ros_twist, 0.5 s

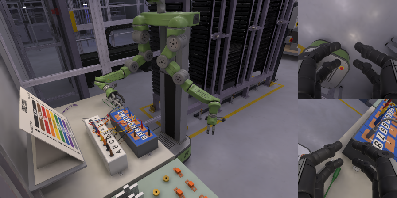R 466 -8 923, -15 84 -51, 86 37 36, 16, tips 19 -16 147, 18 16 147, -18 16 146, -18 -16 147. L 3 491 669, 0 1 -100, 89 47 0, 24, tips 18 20 146, 18 -20 147, -18 -20 147, -18 20 147. Base. Camera 1034 1013 1586, -56 -67 -49, -75 66 -6

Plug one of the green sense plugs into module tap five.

right_twist: {linear: {x: 0.004, y: -0.005, z: -0.007}, angular: {x: 0.00, y: 0.12, z: -0.11}}
right_gripper: {position: 0.016}
right_thumb: {thumb_x: 0.000, thumb_y: 0.000, thumb_z: 0.000}
right_index: {index_x: 0.000, index_y: 0.000, index_z: 0.000}
right_middle: {middle_x: 0.000, middle_y: 0.000, middle_z: 0.000}
right_ring: {ring_x: 0.000, ring_y: 0.000, ring_z: 0.000}
left_twist: {linear: {x: 0.001, y: -0.001, z: 0.001}, angular: {x: 0.00, y: 0.00, z: 0.00}}
left_gripper: {position: 0.023}
left_thumb: {thumb_x: 0.000, thumb_y: 0.000, thumb_z: 0.000}
left_index: {index_x: 0.000, index_y: 0.000, index_z: 0.000}
left_middle: {middle_x: 0.000, middle_y: 0.000, middle_z: 0.000}
left_ring: {ring_x: 0.000, ring_y: 0.000, ring_z: 0.000}
cmd_vel: {linear: {x: 0.000, y: 0.000}, angular: {z: 0.000}}
